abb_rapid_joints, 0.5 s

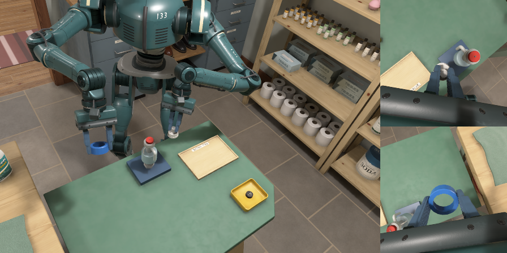R joints 90 19 -80 69 -109 78 -159, 646 -76 294, 44 11 -89, 45 -88 12, 52. L joints 58 41 -56 120 -125 96 50, 463 145 217, 39 -10 -92, -25 -97 0, 15. Torso joints 448. Base. Camera 1240 127 1038, -69 7 -72, -2 99 11
T_ROB_R: MoveAbsJ [90.5,19.2,-79.9,69.3,-108.9,77.9,-158.6], vmax, fine, tool0;
T_ROB_R: g_MoveTo 52.3;
T_ROB_L: MoveAbsJ [58.3,41.4,-56.1,120.2,-124.5,96.5,49.6], vmax, fine, tool0;
T_ROB_L: g_MoveTo 14.5;
Set_torso [448.4];
Set_base [0.0,0.0,0.0];

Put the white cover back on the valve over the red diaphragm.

T_ROB_R: g_MoveTo 42.9;
T_ROB_L: MoveAbsJ [62.7,30.1,-59.5,117.1,-125.2,100.1,51.1], vmax, fine, tool0;
T_ROB_L: g_MoveTo 7.5;
Set_base [0.0,-0.1,0.0];
